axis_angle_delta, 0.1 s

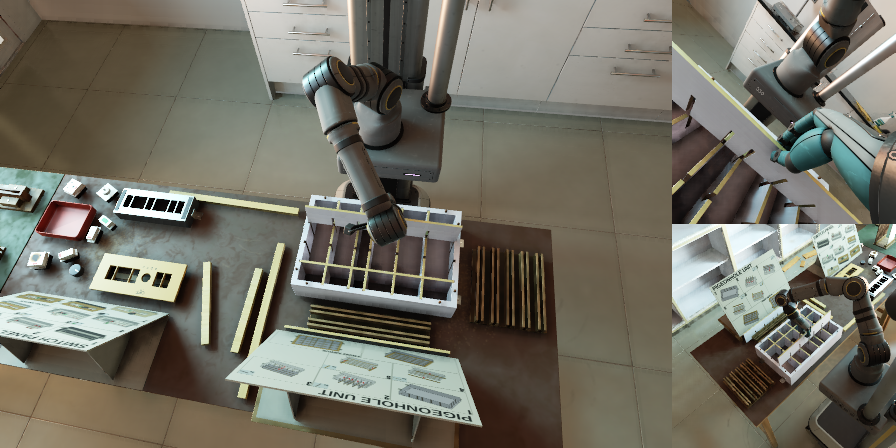R 373 51 152, -6 -5 -100, -100 2 6, 0, tips 13 33 104, 18 45 105, 4 46 105. Base. Camera 877 96 1079, -45 -15 -88, -17 98 -8

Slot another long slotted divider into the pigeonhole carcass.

position: 0.0 0.0 -0.5; rotation: 1.00 0.02 0.00 1.5; thumb: 0.5 3.1 -1.8; index: -0.2 -2.3 -1.3; middle: 0.0 -1.2 -0.7
